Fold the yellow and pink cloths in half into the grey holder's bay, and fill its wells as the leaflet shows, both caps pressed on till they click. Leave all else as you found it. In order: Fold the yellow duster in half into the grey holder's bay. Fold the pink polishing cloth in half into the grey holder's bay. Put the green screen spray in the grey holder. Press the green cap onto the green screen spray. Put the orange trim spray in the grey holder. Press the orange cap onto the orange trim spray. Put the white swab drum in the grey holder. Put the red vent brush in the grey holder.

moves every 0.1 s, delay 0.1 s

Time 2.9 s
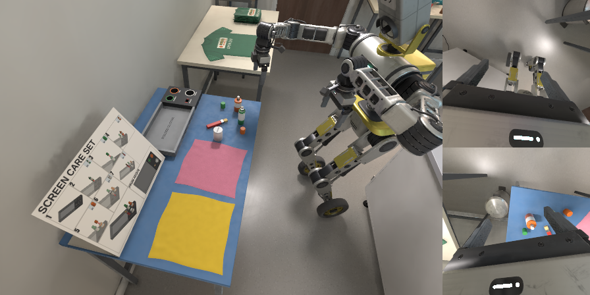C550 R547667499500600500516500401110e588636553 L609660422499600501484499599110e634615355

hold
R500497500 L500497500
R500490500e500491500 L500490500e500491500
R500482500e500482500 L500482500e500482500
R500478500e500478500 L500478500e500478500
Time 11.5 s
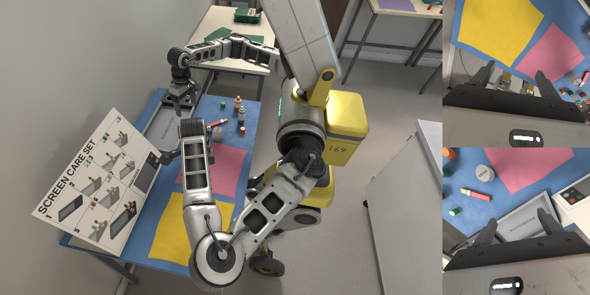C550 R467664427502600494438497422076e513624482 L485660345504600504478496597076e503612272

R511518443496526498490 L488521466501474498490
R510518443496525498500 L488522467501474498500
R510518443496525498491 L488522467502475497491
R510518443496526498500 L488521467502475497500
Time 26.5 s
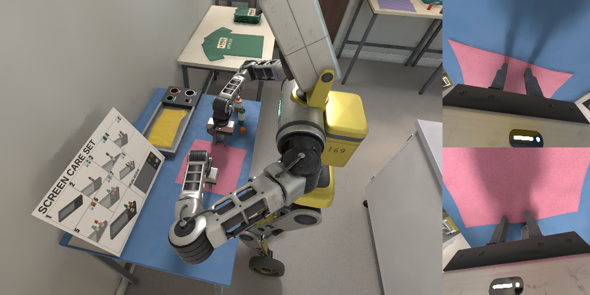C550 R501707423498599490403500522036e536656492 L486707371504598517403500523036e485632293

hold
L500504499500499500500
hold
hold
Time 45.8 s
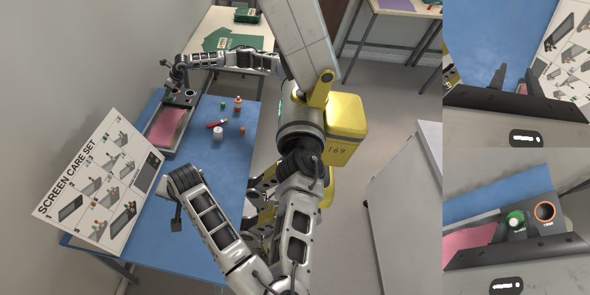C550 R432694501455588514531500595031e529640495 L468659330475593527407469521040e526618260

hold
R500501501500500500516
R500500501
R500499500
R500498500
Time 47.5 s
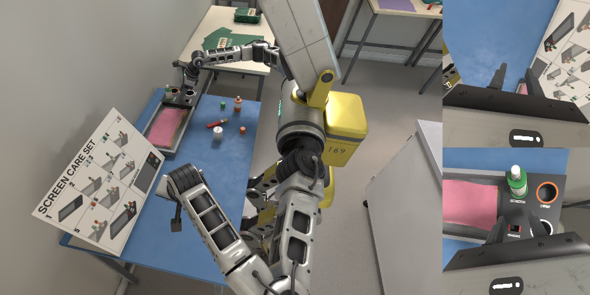C550 R454693497454588491480500598047e551638507 L468659330475593527407469521040e526618259

R541500493500472500504
R541500493499472500500
R542501493499472499500
R542501493500472499497
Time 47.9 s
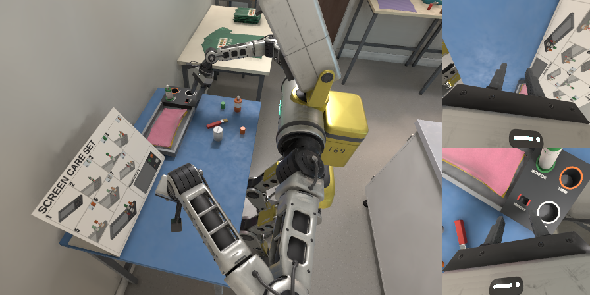C550 R472693494462588473441500581051e564634511 L468659330475593527407469521040e526618259

R542500493500472500500
R543500493499472500500
R543500494499472499500
R542501495499472499500
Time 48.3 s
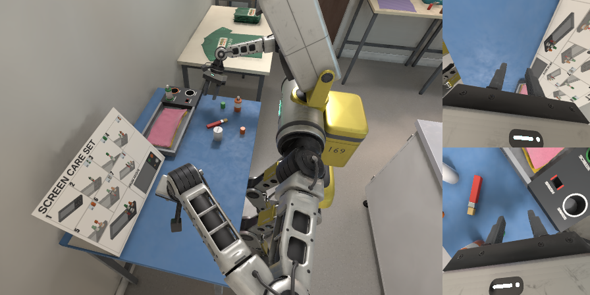C550 R491693491477588460413500550048e574629513 L468659330475593527407469521040e526618260

R540503495500474500500
R529509497500481500500
R516513498500489499500
R507511499
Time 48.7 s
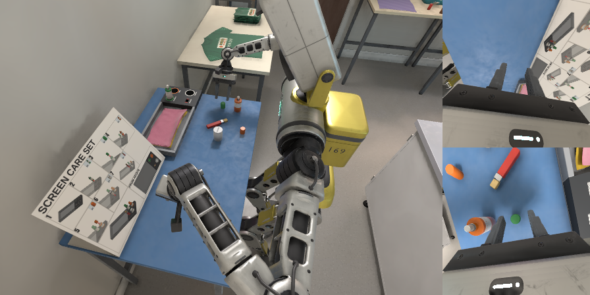C550 R504697490489588455403500522048e579627513 L468659330475593527407469521040e526618259

hold
hold
hold
R499508501
R499516501
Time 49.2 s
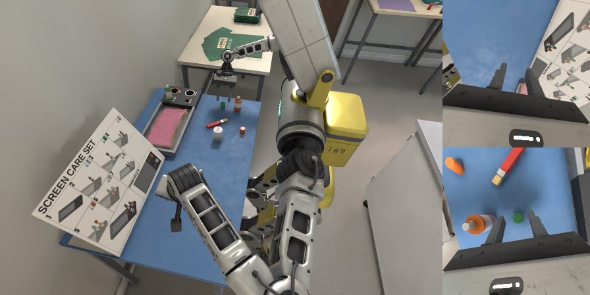C550 R504698490490588455402500522048e578628513 L468659330475593527407469521040e526618260

R500518501
R500516501
R500510500
R500504500
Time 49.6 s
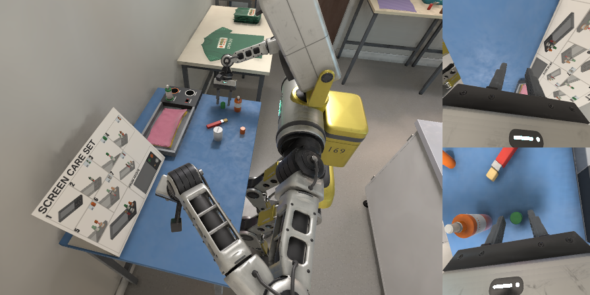C550 R504705490490588454402500522048e577631512 L468659330475593527407469521040e526618260

hold
hold
R500500500500500500460
R500500500500500500460
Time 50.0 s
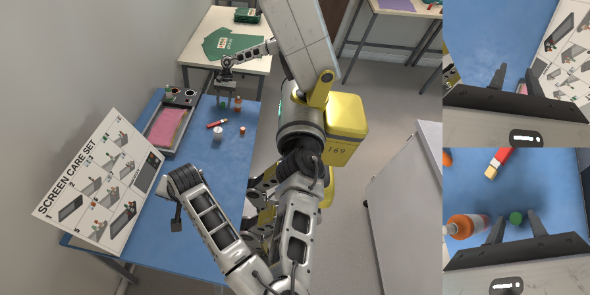C550 R504706490490588454402500522047e577631512 L468659330475593527407469521040e526618260

R500500500500500500460
R500500500500500500476
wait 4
R500497500
R500486500
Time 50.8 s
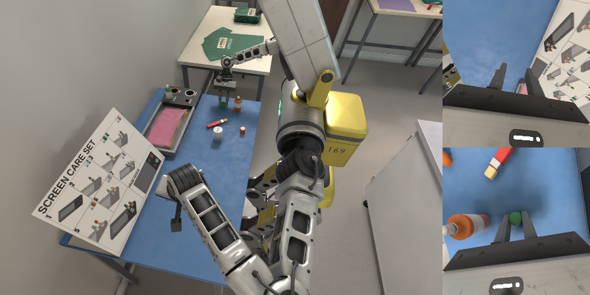C550 R504705490490588454402500522024e577630512 L468659330475593527407469521040e526618260

R500473500
R500462500
R499454500
R497450500499501500500
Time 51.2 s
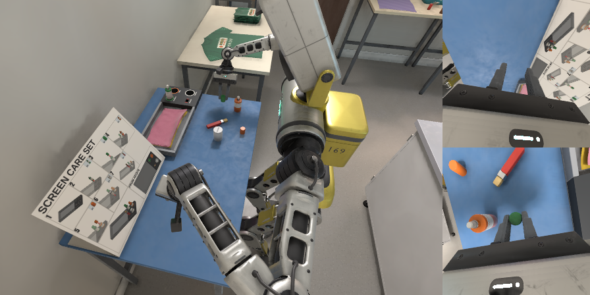C550 R504689490490589455402500522024e580625513 L468659330475593527407469521040e526618260

R492453501499505500500
R478468502500514500500
R464484503500523500500
R457495505499527500500e479506501
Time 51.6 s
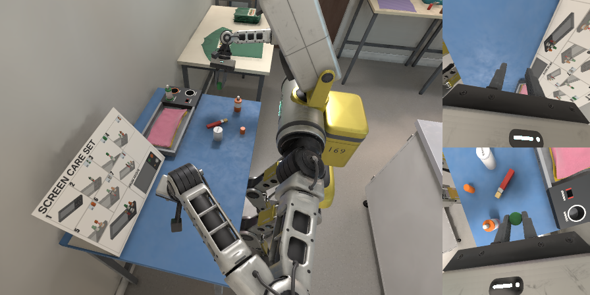C550 R495675491481588457409500541024e578625513 L468659330475593527407469521040e526618260

R456499506500528500500
R456500506501529500500
R457501506500529501500
R457500506500528501500
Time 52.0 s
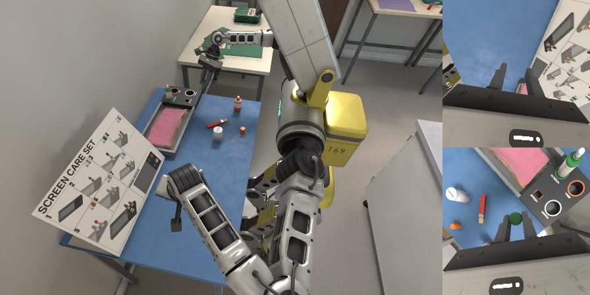C550 R476674494465588469435501576024e567629512 L468659330475593527407469521040e526618260

R457500506501528500500
R457501507501529500500
R458501507501529501500
R458501507501528501500
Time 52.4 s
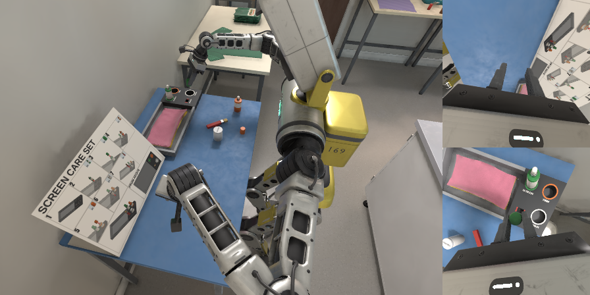C550 R457674497455588487473501596024e553632509 L468659330475593527407469521040e526618260

R458501507500528500500
R459501507500529500500
R462501507501528500500
R470504506501522500500
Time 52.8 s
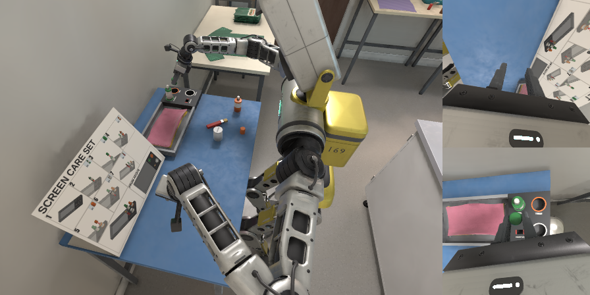C550 R439674499454589506515501599024e536633501 L468659330475593527407469521040e526618260

R480507504501515500500
R489506502501508501500
hold
R499501501
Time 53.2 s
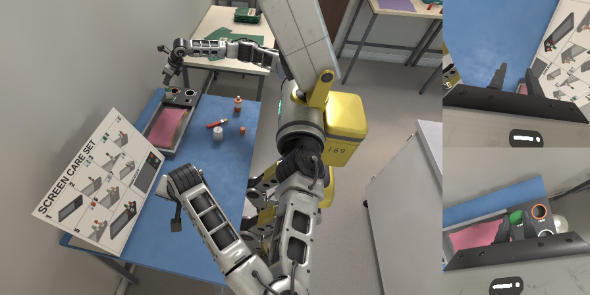C550 R433676501455588514530500596024e530633497 L468659330475593527407469521040e526618260

hold
hold
hold
R500502500
R500504500
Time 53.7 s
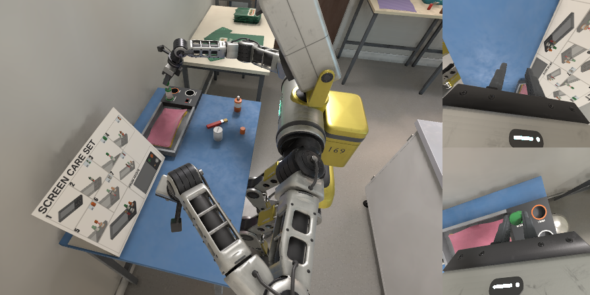C550 R433677501455588514529500596024e530634497 L468659330475593527407469521040e526618260

R500505500
R500505500
R500506500
R500506500
